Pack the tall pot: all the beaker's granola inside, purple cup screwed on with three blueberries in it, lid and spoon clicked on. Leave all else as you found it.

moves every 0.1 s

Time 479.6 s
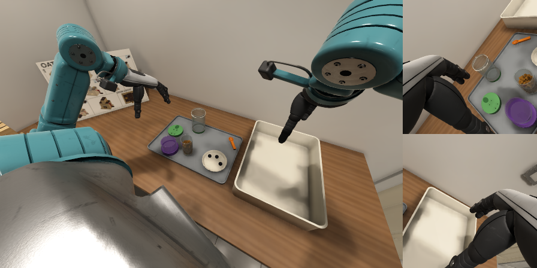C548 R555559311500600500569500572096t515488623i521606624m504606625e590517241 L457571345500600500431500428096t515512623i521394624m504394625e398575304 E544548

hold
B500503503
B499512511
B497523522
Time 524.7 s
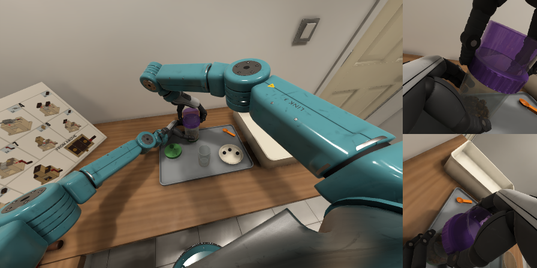C548 R487597361501600500599499512068t516505625i521587626m504588625e524539323 L486616360587547516519500402059t515492624i522419626m504418625e422576265 E476547

Rt501514500i500491500m500495500 Lt503453488i499529493m500517496
R500500501500498501500t499500500i500501500m501500500 Lt504447484i498534491m500519495
Rt500499500m500501500 Lt504447483i498534490
Rt500499500i500502500m500502500
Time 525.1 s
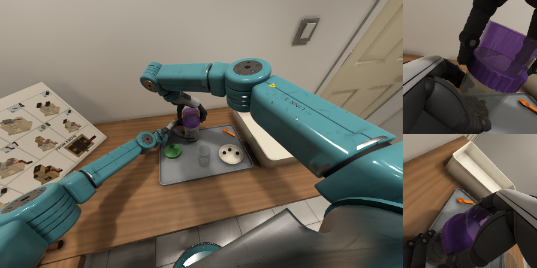C548 R487597361500600500599500514072t516502625i522589626m504589626e524539323 L486616360587547517519500402058t515492624i520419625m504418625e422576265 E476547

Rt500499500i500502500m500502500
R500500500t499498500i500503500m500504500
R500500500500498500500t499493500i500507500m500507500
R500500500500495500500t498493500
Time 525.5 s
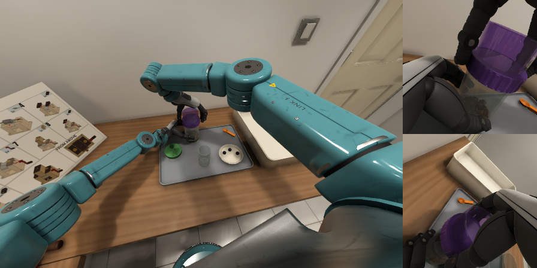C548 R487597361500600500599500516083t516497625i522595626m504595626e524539323 L486616361587547517519500402058t515492625i520419625m504418625e422576265 E476547

R500500501500485500500t499497500e511492504
R500500501500473500500
R500500500500461500500
R500501500500451500500
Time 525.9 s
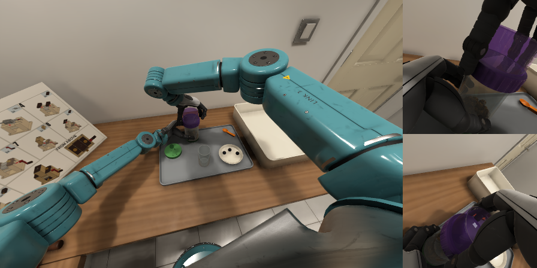C548 R487598361500600500582500557086t515496625i522597626m504597626e532535326 L486617361587547517519500402058t515492625i520419625m504418625e422576265 E476547

R500500500500446500500e544483508
R500500500499445500500
R499500499499445500500
R499501499500445500500e548495501
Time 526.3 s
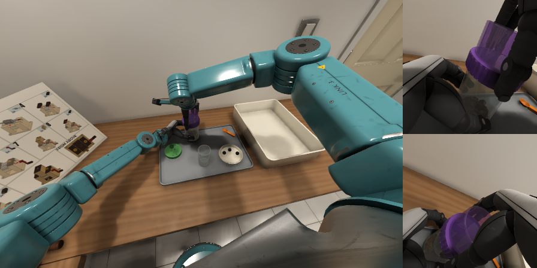C548 R487598361500600500515500599086t515496625i522597626m504597626e551530329 L486617361587547517519500402058t515492625i520419625m504418625e422576265 E476547

R499500499500445500500
R499500499499445500500e545498495
R500499500499448501500
R500500500499453501500e525498495
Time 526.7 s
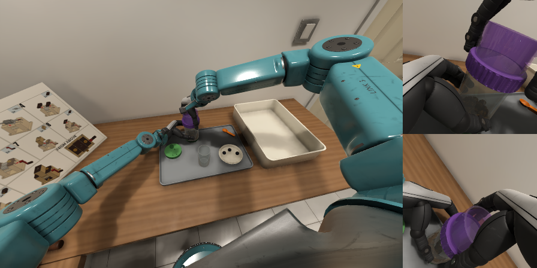C548 R487598360501600500442501581086t515496625i522597626m504597626e569530327 L486617361587547517519500402058t515492625i520419625m504418625e422576265 E476547

R500501500499457500500
R500500501500461500500 Lt506444480i500538489m501523494
R500500501500463501500
R500500501500464501500t500501500i499499500m500498500
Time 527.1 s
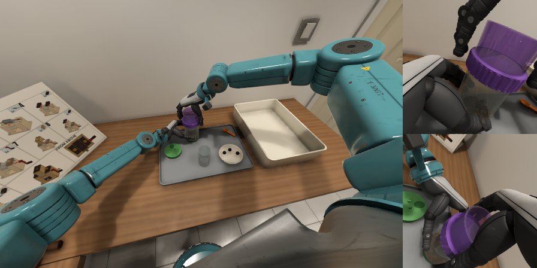C548 R487597360500600500407501538086t515496625i522597626m504597626e574531326 L486616360587547517519500402058t515492625i521419625m504419625e422576265 E476547

R500500501500462500500t500504500i499496500m500496500e496530503
R500500499500458500500i500496500m500496500e488539504
R500501498500461501500t500503500i500496500m500495500e483534503
R500501499500471501500t500503500i500496500m500495500
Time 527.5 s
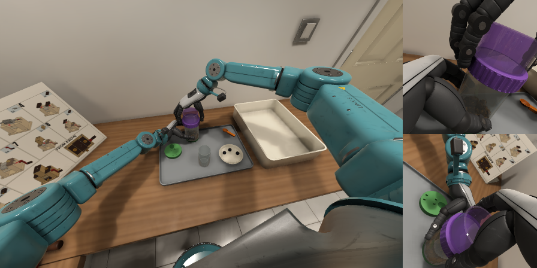C548 R487597360500600499401500484077t515500625i521592626m504591626e570544327 L486617361587547517519500402058t515492625i521419625m504419625e422576264 E476547

R500500500501483500500t500503500i500496500m500495500
R500500500501492500500t500503500i500496500m500495500
Rt500498500i500496500m500495500
R500500500i500501500m500500499
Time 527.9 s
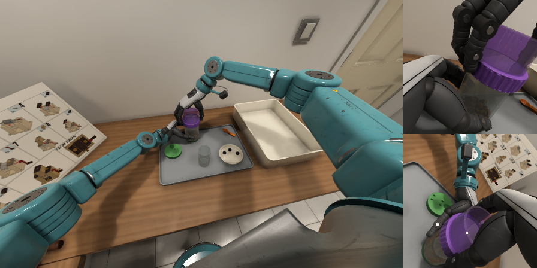C548 R487598360499600500404499473072t516500625i521588626m504587626e566546328 L486617361587547517519500402058t516492625i521419625m504419625e422576265 E476547

Rt500516500i500492500m500496499
Rt501537496i500479498m500489498
Rt503552489i499467495m500482497
R500500500500505500500i499466494m501481497
